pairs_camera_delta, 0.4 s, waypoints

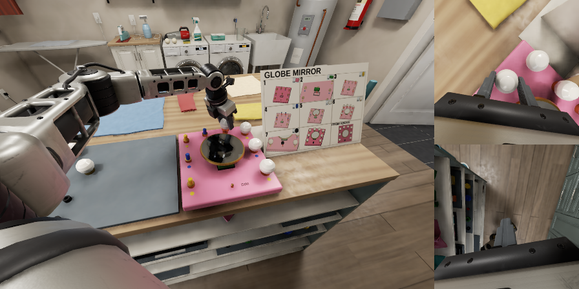R 462 293 181, 15 66 74, 53 58 -62, 0. L 34 -83 639, 25 53 81, 67 51 -54, 45. Base. Head 28 43. Camera 1350, 0 -73 -68

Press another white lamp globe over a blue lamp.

R: position x=+0 y=+0 z=+0 | L: position x=-1 y=+5 z=+5 rotation rx=-0.1 ry=+0.2 rz=+0.2 grip=-10 | base forward=+0 left=+0 turn_left=-0.1 | head pan=-0.2 tilt=-0.1
